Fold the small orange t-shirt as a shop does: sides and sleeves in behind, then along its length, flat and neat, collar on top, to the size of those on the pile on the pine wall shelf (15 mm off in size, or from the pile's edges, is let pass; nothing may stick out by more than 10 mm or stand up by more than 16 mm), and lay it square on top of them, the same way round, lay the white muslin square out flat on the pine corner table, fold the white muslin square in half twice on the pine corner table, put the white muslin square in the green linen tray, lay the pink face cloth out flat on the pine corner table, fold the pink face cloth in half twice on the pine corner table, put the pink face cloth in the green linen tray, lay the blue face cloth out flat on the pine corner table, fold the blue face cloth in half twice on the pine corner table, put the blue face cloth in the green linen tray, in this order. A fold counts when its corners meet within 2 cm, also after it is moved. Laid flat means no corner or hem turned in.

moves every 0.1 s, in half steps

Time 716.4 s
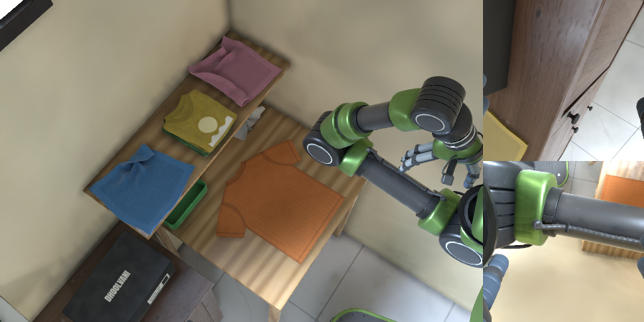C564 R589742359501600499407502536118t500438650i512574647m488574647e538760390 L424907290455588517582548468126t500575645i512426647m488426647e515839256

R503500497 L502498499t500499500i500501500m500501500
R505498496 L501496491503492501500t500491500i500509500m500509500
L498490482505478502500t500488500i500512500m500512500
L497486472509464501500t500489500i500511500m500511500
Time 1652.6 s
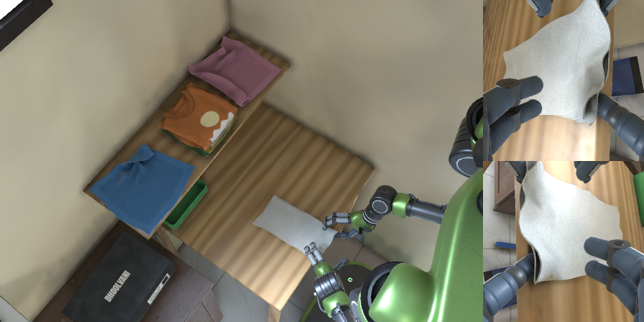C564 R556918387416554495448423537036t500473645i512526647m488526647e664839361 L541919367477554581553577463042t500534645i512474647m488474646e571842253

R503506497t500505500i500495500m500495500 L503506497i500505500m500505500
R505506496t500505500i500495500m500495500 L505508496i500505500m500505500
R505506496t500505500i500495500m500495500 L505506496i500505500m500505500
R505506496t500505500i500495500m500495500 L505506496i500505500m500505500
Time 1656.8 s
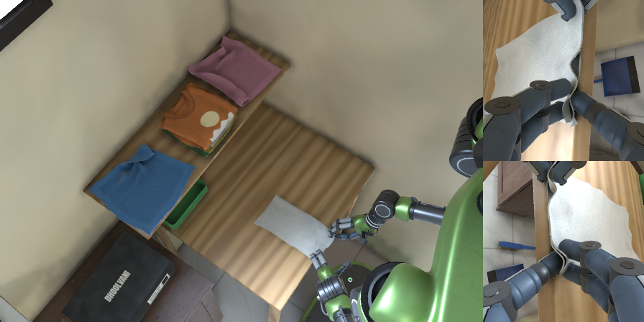C564 R559922385416554495448423537000t500493645i512505647m488504647e666838362 L544922365477554581553577463000t500515646i512498647m488498647e569842252

L505510496t500517500i500477500m500473500
L505510496t500514500i500478500m500478500
L505510496
L507508496
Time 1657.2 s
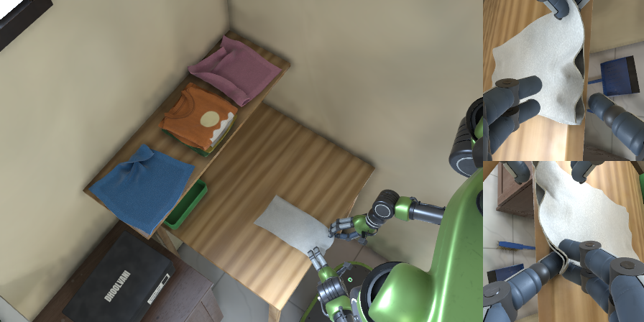C564 R559922385416554495448423537000t500493645i512505647m488504647e666838362 L545924364477554581553577463042t500531645i512472647m488471647e569842252

L507510496
L507510496
L505510496i500499500
L505508496
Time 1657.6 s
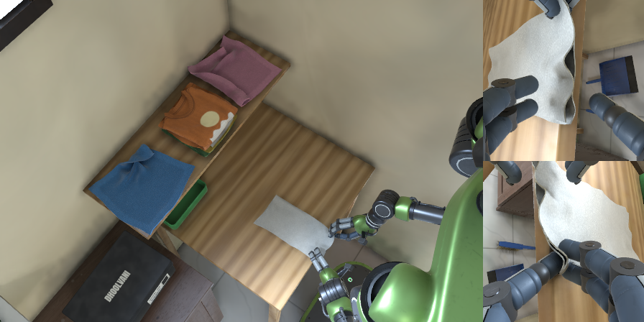C564 R559922385416554495448423537000t500493645i512505647m488504647e666838362 L546926364477554581553577463044t500532645i512470647m488470647e568842251

L505508496
L507508496
L507510496
L507510496
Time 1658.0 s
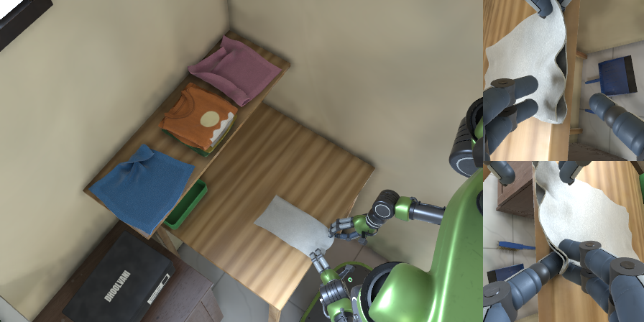C564 R559922385416554495448423537000t500493645i512505647m488504647e666838362 L547927363477554581553577463044t500532645i512470647m488470647e567841251

L505510496
L503506497
hold
L502502499
L500504500
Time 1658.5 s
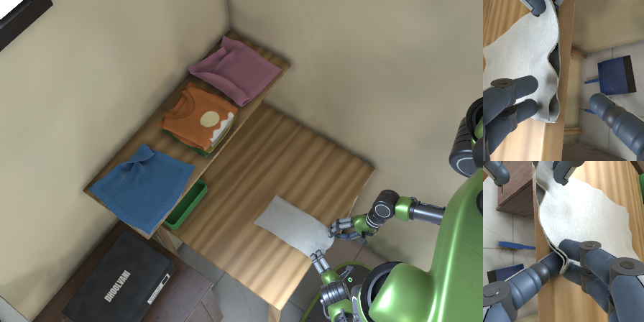C564 R559922385416554495448423537000t500493645i512505647m488504647e666838362 L547928362477554581553577463044t500532645i512470647m488470647e566841251

L500506500
hold
L502504499
L505504496
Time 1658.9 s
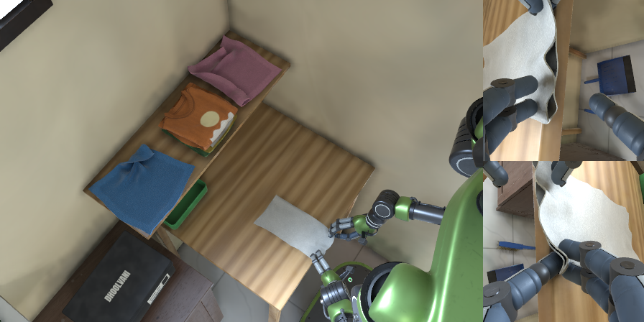C564 R559922385416554495448423537000t500493645i512505647m488504647e666838362 L548929362477554581553577463045t500532645i512470647m488470647e566842251

L507504496
L508502493m500500499
L508502493
L509500495
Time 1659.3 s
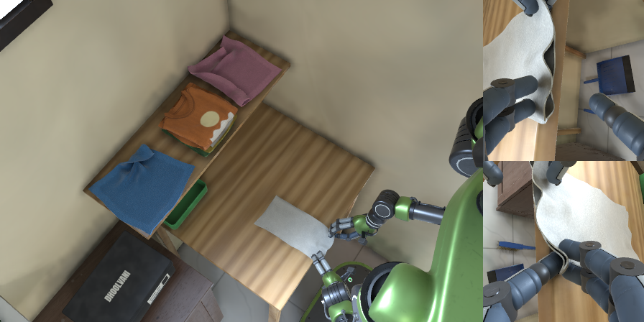C564 R559922385416554495448423537000t500493645i512505647m488504647e666838362 L549929362477554581553577463045t500532645i512470647m488468647e565841250

L507498496
L504492499m500502500
L502490499
L500488500
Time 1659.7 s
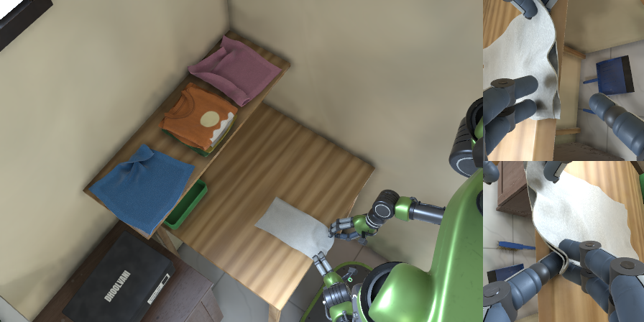C564 R559922385416554495448423537000t500493645i512505647m488504647e666838362 L549928361477554581553577463045t500532645i512470647m488469646e564841249

hold
hold
L500498500
hold
hold
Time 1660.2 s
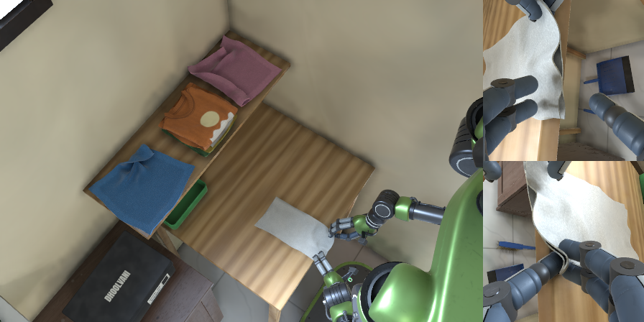C564 R559922385416554495448423537000t500493645i512505647m488504647e666838362 L549927361477554581553577463045t500532645i512470647m488470646e564841249

L490498508
L481498513
L473498520
L471498520
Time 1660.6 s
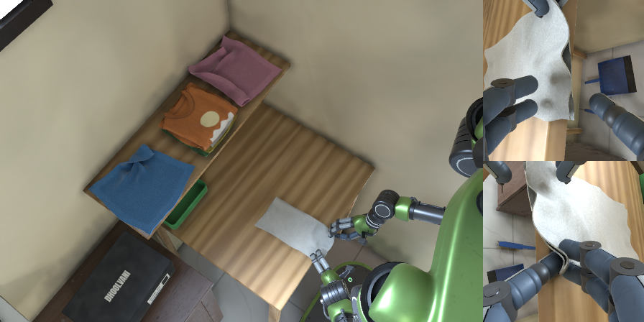C564 R559922385416554495448423537000t500493645i512505647m488504647e666838362 L547927363477554581553577463045t500532645i512470647m488470646e566841250

L472498522
L471496520
L480490515
L487484511
